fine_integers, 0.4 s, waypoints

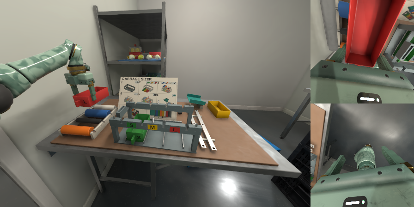R 452 -332 232, 0 0 -100, -50 -87 -1, 110. L 533 568 201, 1 0 -100, 27 -96 0, 82. Base. Head 25 25. Camera 238 39 396, 82 39 -42, 42 -91 0
45165,-33181,23195,-30292,8126,-16,11000,53276,56841,20066,-31082,-4312,-121,8161,0,0,0,4389,4382

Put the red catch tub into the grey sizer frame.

45291,-33137,23163,-30303,8131,13,11000,53413,56891,20015,-31086,-4311,-114,7656,-1156,-621,6,4389,4382
